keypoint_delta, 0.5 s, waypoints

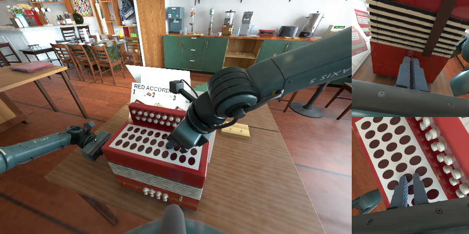R -8 274 241, -44 85 27, 52 0 86, 12. L -219 432 316, 94 22 -28, -29 0 -96, 4. Base. Head -1 38. Camera 521, 0 62 79, 100 0 0

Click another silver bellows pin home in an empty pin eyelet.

R499515502506503500501504493 L510502498502496504499496495 B500500500
